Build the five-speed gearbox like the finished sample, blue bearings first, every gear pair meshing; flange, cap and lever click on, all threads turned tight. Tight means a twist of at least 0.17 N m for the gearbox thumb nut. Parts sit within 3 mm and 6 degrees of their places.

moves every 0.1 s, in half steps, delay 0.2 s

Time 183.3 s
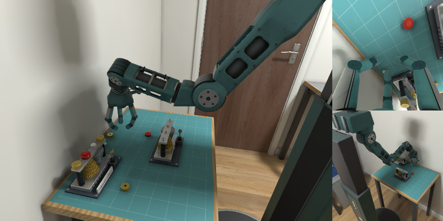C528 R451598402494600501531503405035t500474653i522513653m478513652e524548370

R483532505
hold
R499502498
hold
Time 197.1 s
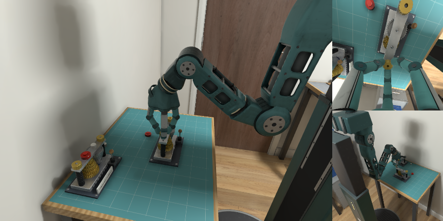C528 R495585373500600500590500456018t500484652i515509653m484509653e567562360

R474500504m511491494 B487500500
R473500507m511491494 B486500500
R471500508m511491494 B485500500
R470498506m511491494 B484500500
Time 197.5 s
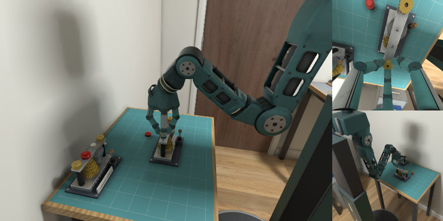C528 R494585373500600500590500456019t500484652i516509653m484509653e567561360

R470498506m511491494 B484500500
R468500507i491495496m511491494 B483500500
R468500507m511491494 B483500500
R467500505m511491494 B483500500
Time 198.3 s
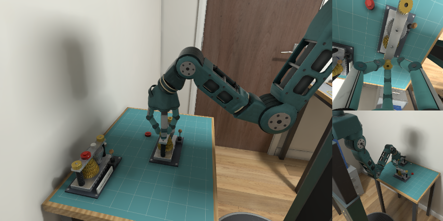C528 R494585373500600500590500456019t500484652i516509653m484509653e568559359

R472500505m511491494 B485500500
R474498504t499509496m511490494 B486500500
R474498504t499509496i491496496m511490494 B487500500
R476500505t499509496m511490494 B488500500
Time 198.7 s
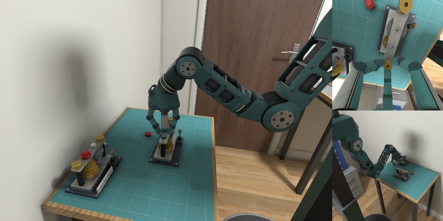C528 R495585373500600500590500456019t500484652i516509653m484509653e569557358

R478500505t499509496m511490494 B489500500
R482500503t499509496m511490494 B490500500
R484500502t499509496m511490493 B492500500
R488500503t499509496m511490493 B493500500
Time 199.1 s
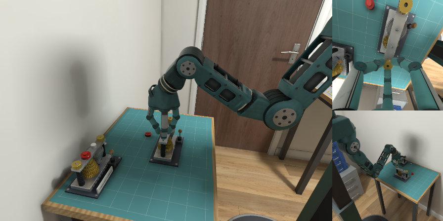C528 R495585373500600500590500456019t500484652i516509653m484509653e570555358

R490500502t499509496m511490493 B495500500
R492500501t499509496m511490494 B496500500
Rm511490494
R498500501t499510495m512490493
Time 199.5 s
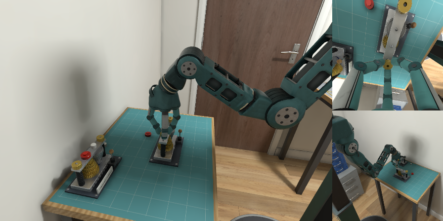C528 R495585372500600500590500456018t500484652i516509653m485509653e571554357

Ri490495496m512489493
Rt499510495i490495495m512489492
Rt499510495i490495495m513489492
Rt499510495i489495495m513489492
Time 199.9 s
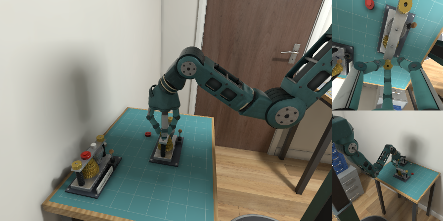C528 R495585373500600500590500456018t500484652i516509653m484509653e571554357

Rt499511495m512489493
Rt499511495i489494495m512489493
Rt499511495m512489492
Rt499511495m513489492
Rt499511495m513489492
Rt499511495m512489492
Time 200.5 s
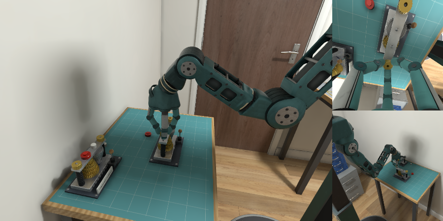C528 R495585373500600500590500456018t500484652i516509653m485509653e571554357

R500500500t499511495m512489492
Rt499511495m512489492e504488500
R500502500t499511495i489494495m512489493e508480499
Rt499511495i489494495m512489493e510476498
Rt499511495i489494495m512489493e511474500
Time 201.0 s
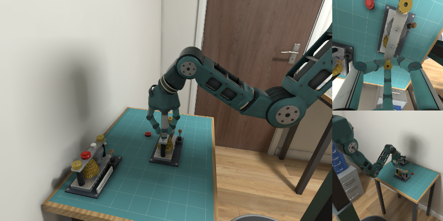C528 R495585373500600500590500456018t500484652i516509653m485509652e571553357

Rt499511495m513488492e513468499
Rt499511495m513488492e513464499
Rt499511495m513488492e511464500
Rt499511495i489495494m512489492e510464498
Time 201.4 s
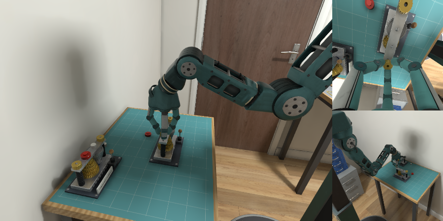C528 R495585373500600500590500456018t500484652i515509653m485509652e573547357

Rt499511495m512489492e508462499
Rt499511495m513488492e508462499
Rt499511495i490495495m512489493e506466500
R500498500t499511495i490495495m512489493e504470500
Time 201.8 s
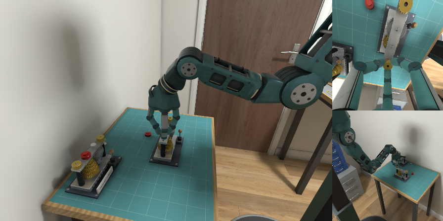C528 R495585373500600500590500456018t500484652i515509652m484509652e575539357

Rt499511495i490495495m512489493e504476498
R500498500t499511495i490495495m513488492e502482499
Rt499511495i490495495m513488492e502488499
Rt499511495i490495495m513488492
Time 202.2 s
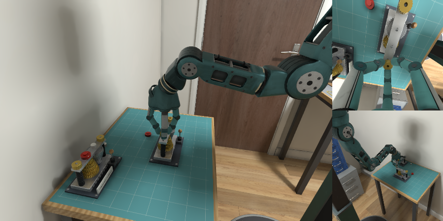C528 R495585373500600500590500456018t500484652i515509652m484509652e576532357

Rt499511495m512488492
Rt499511495m512488492
Rt499511495m513488492
Rt499511495m512488492
Rt499511495i490495496m512488493
Rt499511495i490495496m512488493
